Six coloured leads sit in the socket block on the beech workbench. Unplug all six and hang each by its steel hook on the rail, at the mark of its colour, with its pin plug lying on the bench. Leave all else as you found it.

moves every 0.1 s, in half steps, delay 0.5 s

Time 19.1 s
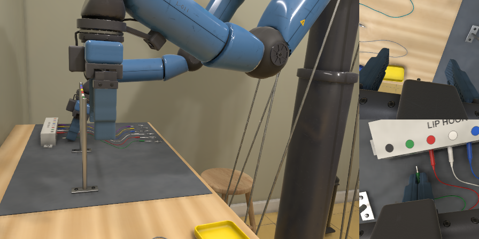C513 R416577489467594489467499595005e511505514 L472532366500600500467500594094e540498400

R489464506
R469462518
R459476522
R468504516
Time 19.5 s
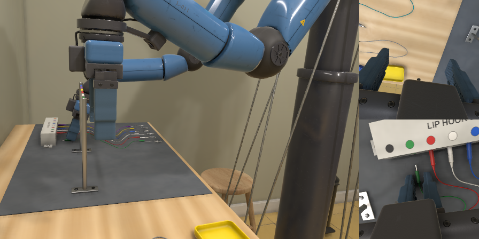C513 R416577489468594489467500595017e511505514 L472532366500600500467500594094e540498400

R479522508
R487524502
R496516499
R500506500
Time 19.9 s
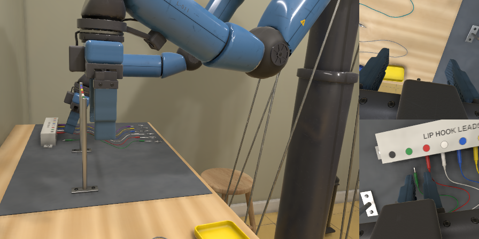C513 R413570491467594489467500595017e509504515 L472532366500600500467500594094e540498400

hold
hold
hold
hold
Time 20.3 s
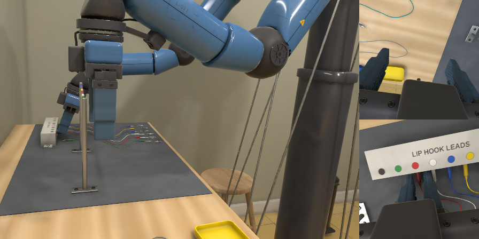C513 R407573493468594489467500595017e503500515 L472532366500600500467500594094e540498400

hold
R501500499500500500483
hold
hold
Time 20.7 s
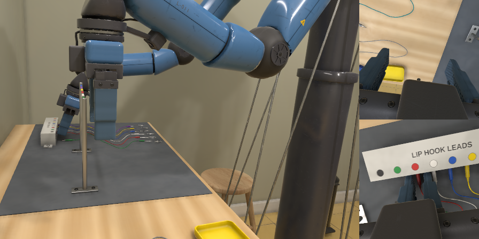C513 R407574493468594489467500595017e503500515 L472532366500600500467500594094e540498400

hold
hold
hold
R501498501
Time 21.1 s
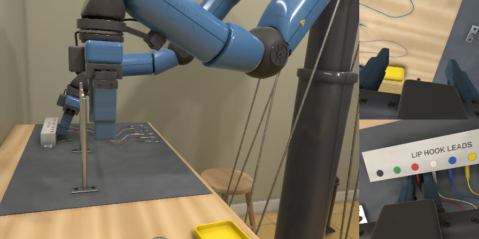C513 R407574493468594489467500595016e503500515 L472532366500600500467500594094e540498400

R509498503
R514498505
R521498507
R523500508500500500500
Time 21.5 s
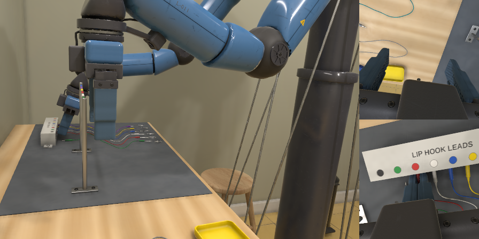C513 R407574493468594489467500595005e503500515 L472532366500600500467500594094e540498400

R521502507
R516506507
R511514505
R507514501
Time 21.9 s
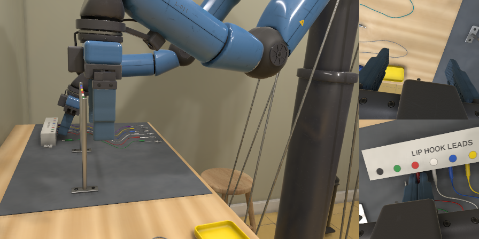C513 R409574493467594489467500595005e506502515 L472532366500600500467500594094e540498399

R506508500
hold
hold
hold
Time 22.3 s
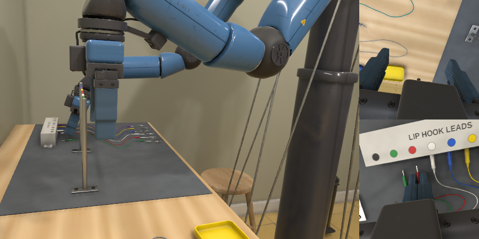C513 R413575495467594489467500595005e509504516 L472532366500600500467500594094e540498400

R500500500500500500512
hold
hold
hold
